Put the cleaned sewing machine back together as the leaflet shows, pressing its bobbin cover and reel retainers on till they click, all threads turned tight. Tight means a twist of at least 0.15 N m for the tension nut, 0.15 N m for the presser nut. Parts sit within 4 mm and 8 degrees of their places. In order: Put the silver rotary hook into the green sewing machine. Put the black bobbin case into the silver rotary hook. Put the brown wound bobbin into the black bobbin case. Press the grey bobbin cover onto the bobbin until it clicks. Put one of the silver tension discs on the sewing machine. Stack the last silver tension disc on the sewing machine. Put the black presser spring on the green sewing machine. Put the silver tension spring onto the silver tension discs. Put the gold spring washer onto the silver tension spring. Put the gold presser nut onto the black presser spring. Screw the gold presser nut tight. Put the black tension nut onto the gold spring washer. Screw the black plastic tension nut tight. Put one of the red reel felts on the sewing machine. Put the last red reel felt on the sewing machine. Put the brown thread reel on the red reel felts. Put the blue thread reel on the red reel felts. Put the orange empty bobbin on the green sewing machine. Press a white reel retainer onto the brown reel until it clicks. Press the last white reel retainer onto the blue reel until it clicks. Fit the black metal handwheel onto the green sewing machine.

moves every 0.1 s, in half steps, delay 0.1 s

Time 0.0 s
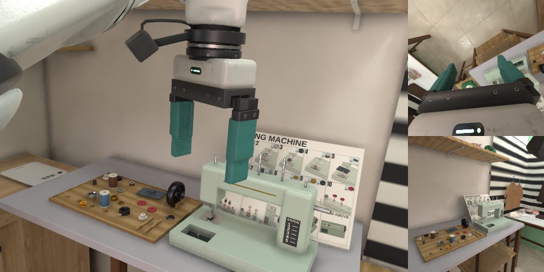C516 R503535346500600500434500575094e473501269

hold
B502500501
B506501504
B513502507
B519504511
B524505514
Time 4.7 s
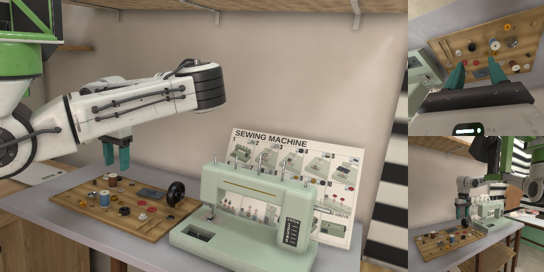C516 R437594482504600505415500553054e498521422

R427558560503498499500
R429558560503498499500
R431564556503498499500
R439570549e439548558
R459566535
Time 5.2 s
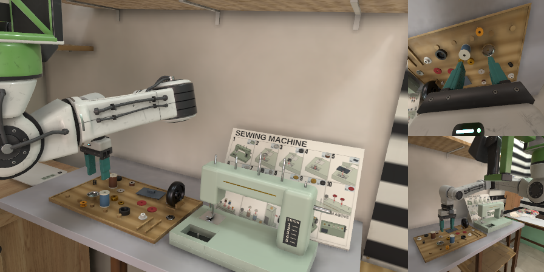C516 R418610498505600507414501551054e483533443

R481552519
R494530508
hold
hold
hold
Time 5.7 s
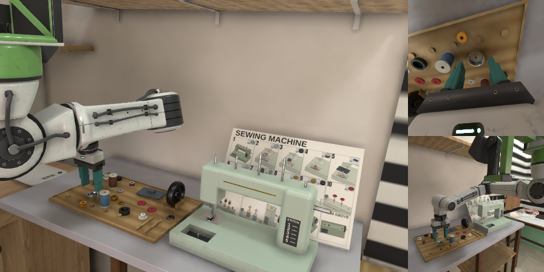C516 R412621503505600507414500551054e476541449

hold
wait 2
R502522501
R504542502
R504546502e494524503
R502532501
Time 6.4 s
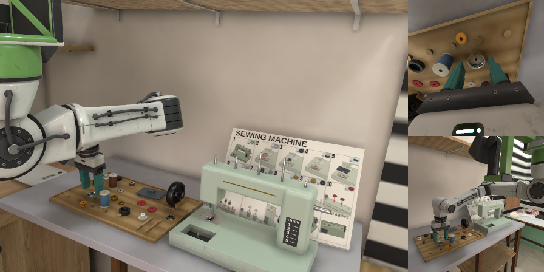C516 R412625503505600507414500551054e476544449

R500516500
R500506500
hold
R500500500500500500479
hold
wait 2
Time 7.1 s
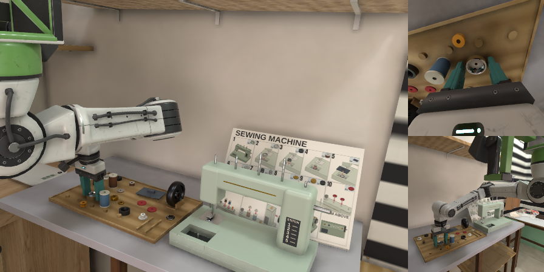C516 R413630503504600507414500551054e475546449

hold
hold
hold
hold
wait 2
R501468498
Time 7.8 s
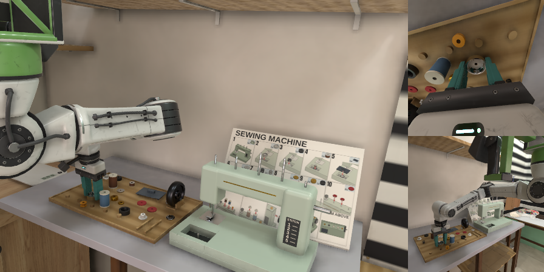C516 R413630503505600507414500551042e475546449

R505438496
R524424485e529448479
R548430469500500500500e549446460
R574450456e563458443
R586472446e570474429
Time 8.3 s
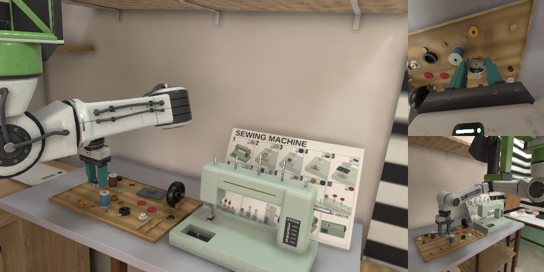C516 R420615499504600508414500551042e482537445

R593488441e571480418
R596490440e568484412
R596490440e560480410
R593490441500498500500
R593490441
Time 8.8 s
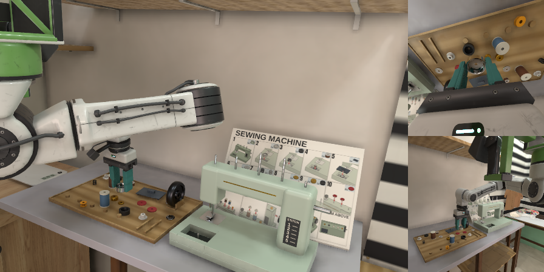C516 R444611484504600508414500551042e500531423

R595490442e542484400
R595490442e532478402
R595492442e526478401
R593492441e520482399
R595490442e514484403
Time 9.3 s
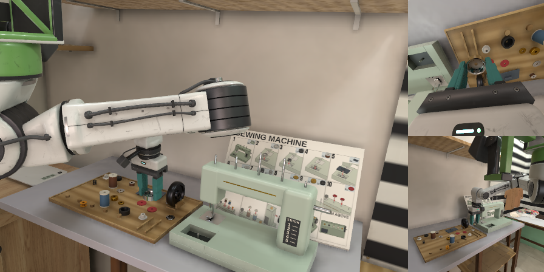C516 R469609468504600508413499550042e510526396

R593490441e507484406
R593490441e502482408
R593490441499498497500e497484412
R591490445e493486419
R575492454500500500500e492488439
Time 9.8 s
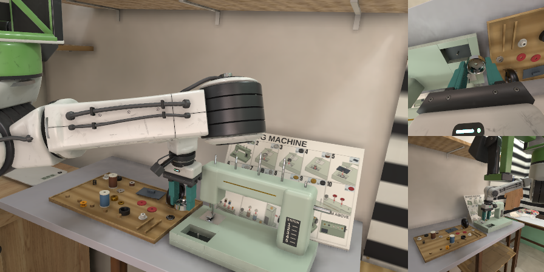C516 R494607452505600508413500549042e512522370

R555496466
R528498481
R510498494
hold
R500498500
